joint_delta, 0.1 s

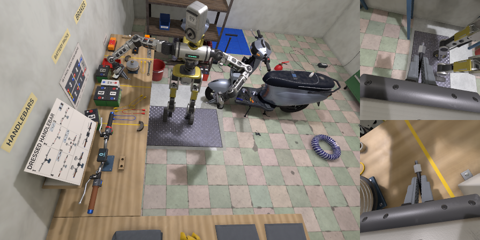R joints 107 117 -127 66 -60 89 -131, 125 -594 61, 14 55 -82, 97 -24 0, 8. L joints 31 74 -49 111 -65 59 -73, 356 219 109, 0 -71 -71, -100 0 0, 8. Torso joints 457. Base. Camera 1404 -158 1353, -55 7 -83, -5 99 12

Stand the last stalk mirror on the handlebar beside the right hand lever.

R434542608606468510532493 L500501500501499500501492 B500500500
